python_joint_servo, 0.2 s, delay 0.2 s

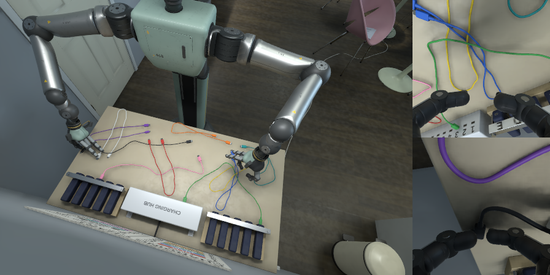R joints 87 72 -120 106 -34 -19 27, 534 -398 10, 43 5 -90, 1 100 6, 9, tips 0 -14 128, 23 98 133, 0 13 130, -23 102 129. L joints 103 84 -109 110 -70 2 -13, 464 440 138, 20 -15 -97, 63 78 1, 25, tips 0 23 129, 23 -103 129, 0 -20 131, -23 -103 129. Torso joints 768. Base. Camera 768 305 966, -46 -8 -89, -26 96 5
right.servo_j([1.512, 1.253, -2.087, 1.845, -0.588, -0.332, 0.471])
right.gripper.move(0.009)
right.move_thumb(0.000, -0.014, 0.128)
right.move_index(0.023, 0.098, 0.133)
right.move_middle(0.000, 0.013, 0.130)
right.move_ring(-0.023, 0.102, 0.129)
left.servo_j([1.803, 1.472, -1.898, 1.928, -1.223, 0.039, -0.228])
left.gripper.move(0.025)
left.move_thumb(0.000, 0.023, 0.129)
left.move_index(0.023, -0.103, 0.129)
left.move_middle(0.000, -0.020, 0.131)
left.move_ring(-0.023, -0.103, 0.129)
torso.move(0.768)
base.move(0.000, 0.000, 0.000)

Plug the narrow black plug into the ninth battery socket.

right.servo_j([1.513, 1.258, -2.086, 1.847, -0.591, -0.328, 0.466])
right.gripper.move(0.018)
right.move_thumb(0.000, -0.018, 0.130)
right.move_index(0.023, 0.103, 0.128)
right.move_middle(0.000, 0.015, 0.130)
right.move_ring(-0.023, 0.103, 0.129)
left.servo_j([1.804, 1.475, -1.897, 1.931, -1.225, 0.039, -0.228])
left.move_thumb(0.000, 0.022, 0.129)
left.move_ring(-0.023, -0.103, 0.128)
